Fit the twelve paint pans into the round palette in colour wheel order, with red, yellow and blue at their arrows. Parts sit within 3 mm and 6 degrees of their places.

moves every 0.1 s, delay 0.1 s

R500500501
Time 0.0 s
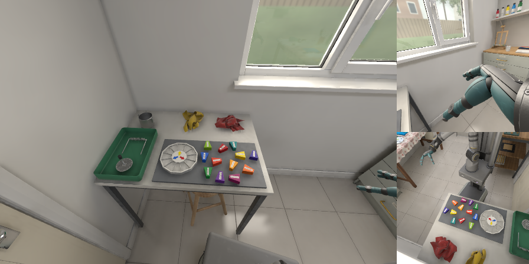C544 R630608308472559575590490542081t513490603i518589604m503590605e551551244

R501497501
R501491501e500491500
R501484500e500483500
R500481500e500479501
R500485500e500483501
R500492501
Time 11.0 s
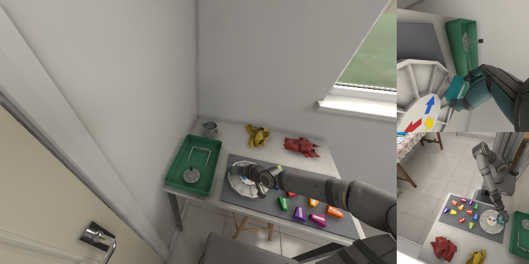C543 R544658351517581557404500529030t513510604i513567605m505538553e592570266

hold
R499500502
R498501504
R499503504
R500505503
R500506501
R500506500
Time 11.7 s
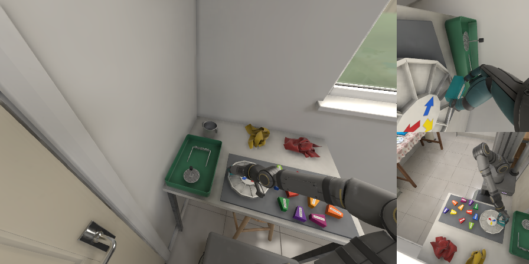C543 R544660353517581557404500529030t513510604i513567605m505538553e591571268

R501507500
R500507500
R501507500
R500506500
R500506500
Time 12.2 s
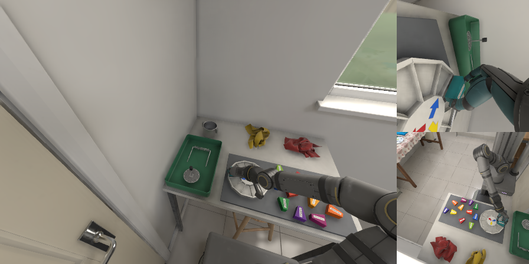C543 R544663352517581557404500529030t513510604i513567605m505538553e590571270

R500506500
R501506500
hold
hold
R500500500
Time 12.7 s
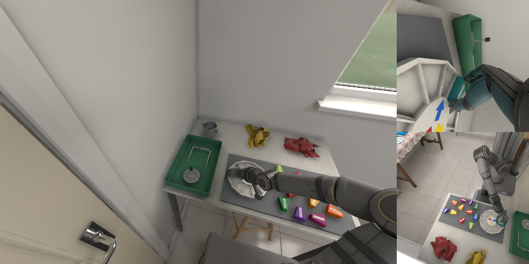C543 R544665352517581557404500529030t513509604i512566605m505538553e590572271

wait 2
R500500500t500510499i501491499
R500501501t500502500i500498500
Rt500499500i500501500
Rt500499500i500502500
Rt500499500i500502500
Rt500498500i500503500
Rt500495500i500506500m500499503
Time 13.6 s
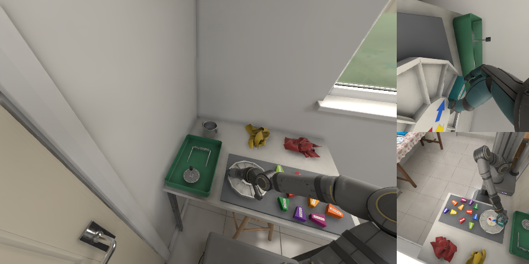C543 R544666353517581557404500529035t512506604i512569605m505538553e590572272

Rm500500505
Rt500499500m500500505
R500497500m500500505
R500490500m500500504
R503484499499502500500m500499504
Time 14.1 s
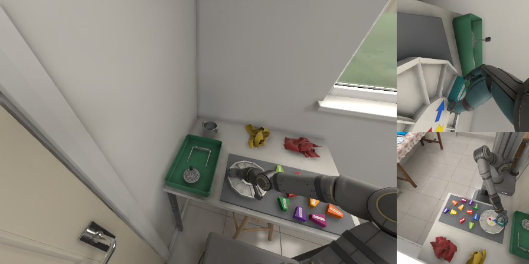C543 R544665353517581557404500529039t512504604i512574605m505537560e590571271

R507482497497504501500
R514483495494509502500
R524487491490516504500
R533490487487522506500
R540493484485526509500
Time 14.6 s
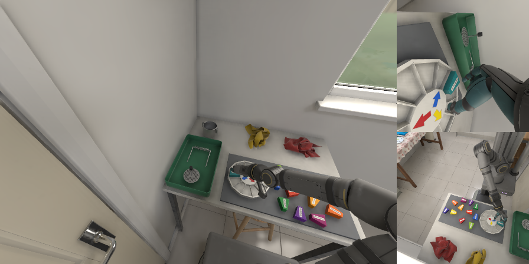C543 R551658349522587545410500544039t512504604i512574605m505536562e589567263

R544493483484529511500
R547494483484530513500
R547494483485530514500e500496476
R547495483486530515500
R548495482488530516500
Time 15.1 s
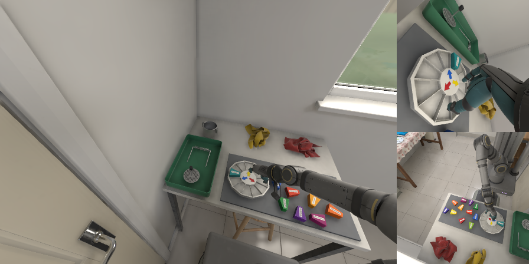C543 R571656341517598514438500579039t512504604i512574605m505536562e590565252

R548496482489530517500
R548497481491530518500
R548498481493530519500
R549499480495530519500
R549500480496530520500
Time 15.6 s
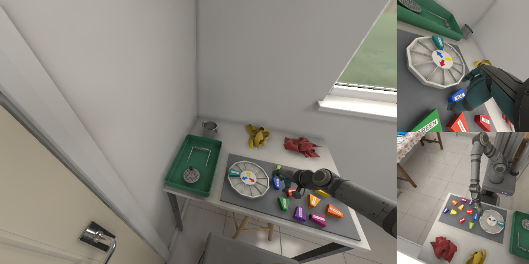C543 R591655332492600499479499598039t512504604i512574605m505536562e592568242

R549501480498530520500
R548501479500530520500
R548502479502530519500
R548503478503530519500
R547504478505529519500
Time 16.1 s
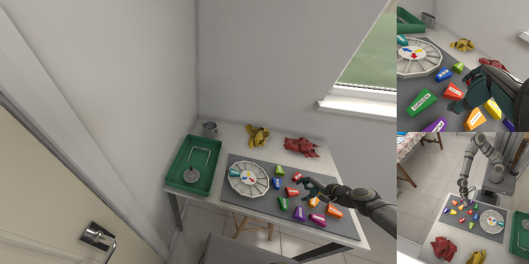C543 R611655323463593509525500597039t512504604i512574605m505536562e595574231

R546504478507529518500
R542504480508526516500
R535504483507523513500
R526503487506517510500
R517502492504511506500
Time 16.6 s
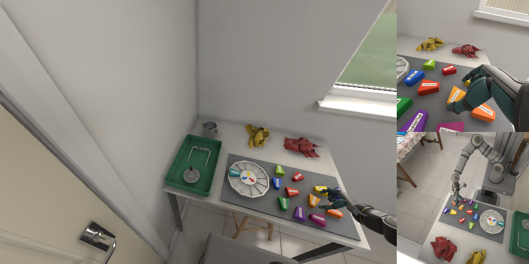C542 R626656319451580535558500581039t512504604i512574605m505536562e596582224

R509501496502506503500
R504500499501503501500
R502500500
hold
hold
R493508506500501500500
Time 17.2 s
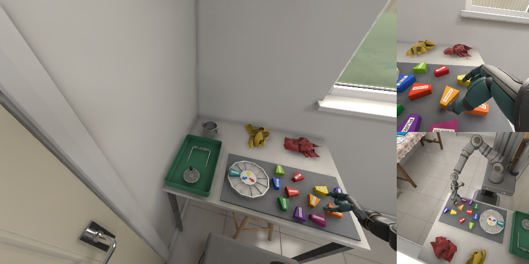C543 R630657315451578539563500578039t512504604i512574605m505536562e597584220

R487516512500502500500t500502500i500498500
R486522514t500504500i500496500
R489522511t500501500i500498500
R494519507500501500500t500501500i500498500
R496514504t501506500i501493500m500500499
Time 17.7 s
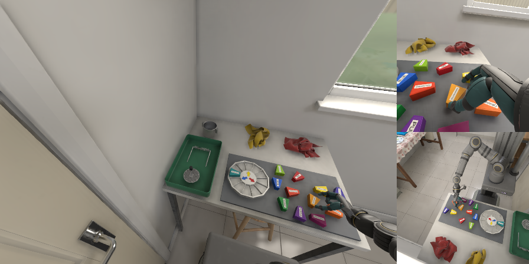C543 R626664319452578540564500577035t513506604i512572605m505536562e600588221

R499510501t500504500i500495500m500501500
R500506500t500499500i500495500
Rt500503500
Rt500510499i501491499m500500498
Rt500516498i501486498m500500497
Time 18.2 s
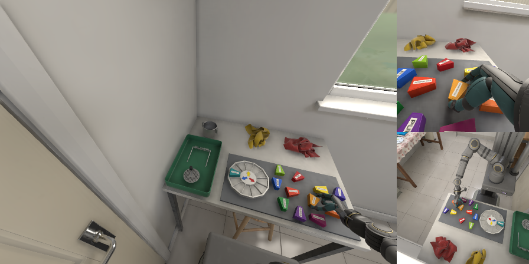C543 R625667319452578541565500576032t513508605i513567605m505537562e601590222

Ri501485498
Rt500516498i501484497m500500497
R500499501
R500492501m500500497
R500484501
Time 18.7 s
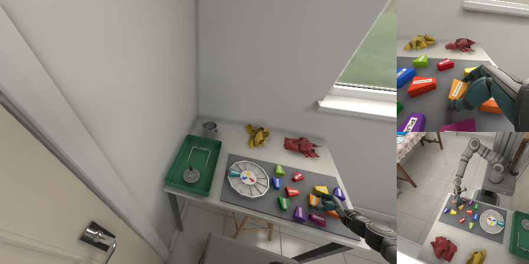C543 R625667319452578541565500576030t513509604i512567605m505537557e600589221

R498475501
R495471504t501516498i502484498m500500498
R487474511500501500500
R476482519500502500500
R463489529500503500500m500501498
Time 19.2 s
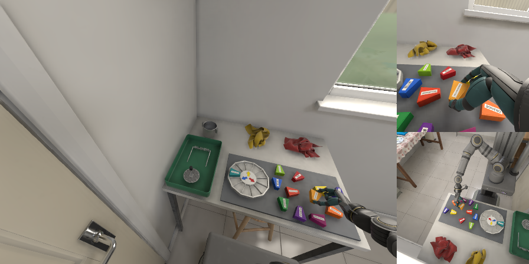C542 R620656325452578541566500576030t512509604i513567605m505537555e595581226

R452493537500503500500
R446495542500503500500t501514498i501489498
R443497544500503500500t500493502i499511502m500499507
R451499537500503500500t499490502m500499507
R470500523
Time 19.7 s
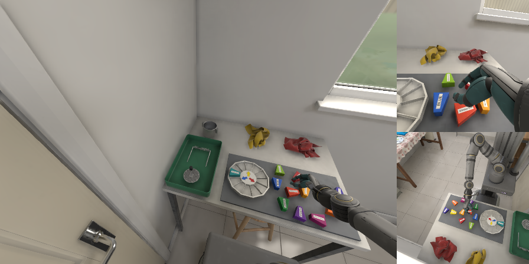C543 R599654339454578543569500572016t513520604i513560605m505537558e596573236

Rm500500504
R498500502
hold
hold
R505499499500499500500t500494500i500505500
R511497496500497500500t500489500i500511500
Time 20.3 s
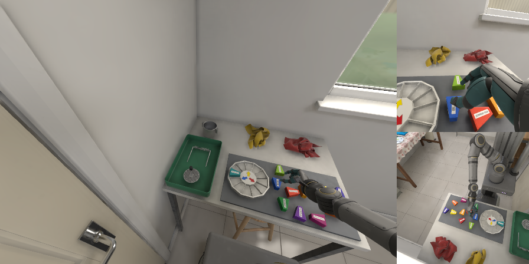C543 R596655341455578544570500572022t513515605i513564605m505537562e596573238

R524495491500492500500t500489500
R538494486500488500500t500493500
R550497481500484500500
R556502477500482500500
R553508477500483501500
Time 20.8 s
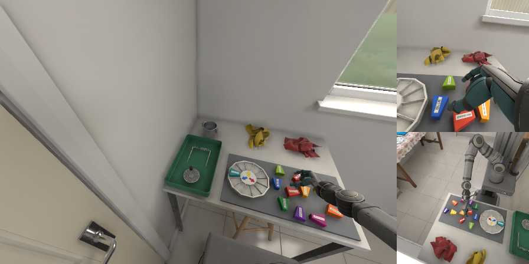C543 R610653336449578536558500582039t512504605i513574605m505537562e599579232

R545511481500486501500
R532511487500490500500
R520507492500493500500
R510504496
hold
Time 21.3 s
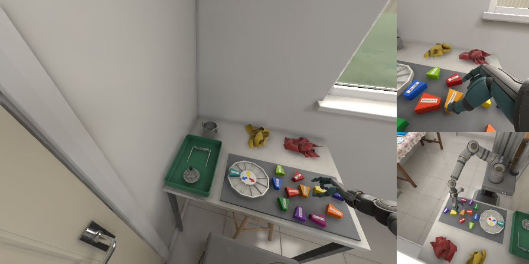C543 R626657329442577527542500591039t512504605i513574605m505537562e604589233

R502500500
hold
hold
hold
R493508504i500499500
R486516506t501505500i500495500m500500499
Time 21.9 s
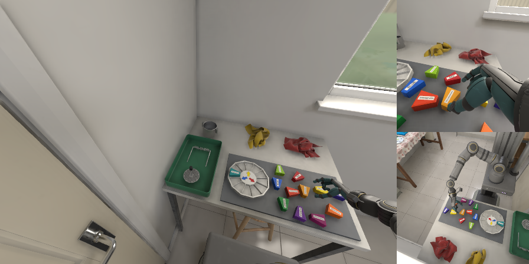C543 R627657328442577526542500591039t512504605i513574605m505537562e604589233

R484522507t500502500i500499500m500500501
R488522506t500503500i500497500m500499500
R493519504t500508500i500492500m500500498
R497514502t500503500i500496500m501500500
R499510500t500503500i500495500m500500501
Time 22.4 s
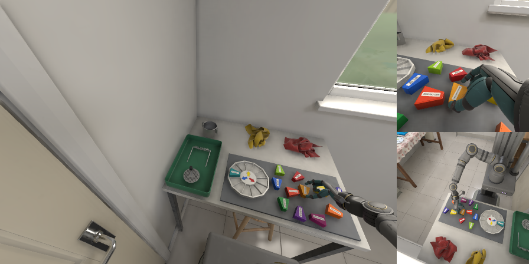C543 R621665331442577526542500591030t513510605i513567606m505536561e606593234

R500507500t499503500m500500501
Rt499509499i500491499m500500498
Rt499510499i500490499
Rt499511499i501489499m500500497
Rt499513499i501487499m500500497
Rt499514499i501486498
